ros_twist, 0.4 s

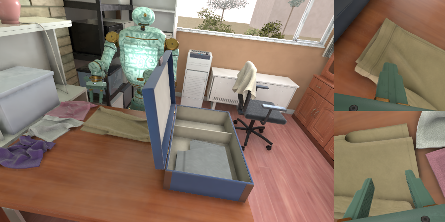R 610 -186 146, 38 4 -92, -4 -100 -6, 50. L 591 151 141, 67 14 -73, 22 -97 2, 0. Base. Camera 1558 291 709, -85 -2 -52, -8 99 9

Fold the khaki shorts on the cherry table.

right_twist: {linear: {x: 0.039, y: 0.004, z: -0.010}, angular: {x: 0.04, y: 0.28, z: 0.05}}
right_gripper: {position: 0.050}
left_twist: {linear: {x: 0.002, y: -0.002, z: -0.012}, angular: {x: -0.04, y: 0.16, z: 0.04}}
left_gripper: {position: 0.000}
cmd_vel: {linear: {x: 0.000, y: 0.000}, angular: {z: 0.000}}
